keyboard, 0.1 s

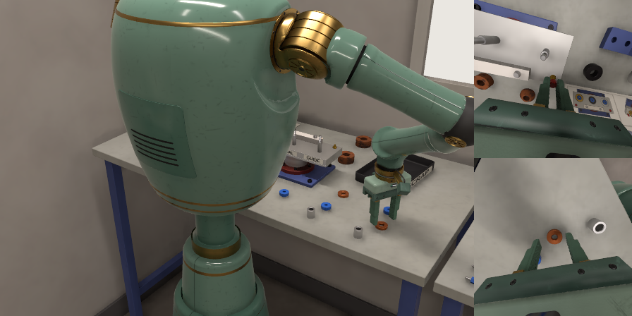R 356 767 1133, 0 100 0, -92 0 -39, 48. L 95 669 1550, 0 100 0, -79 0 61, 13. Base. Camera 798, -1 46 89, 100 3 0

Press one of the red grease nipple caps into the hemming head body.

L> x13
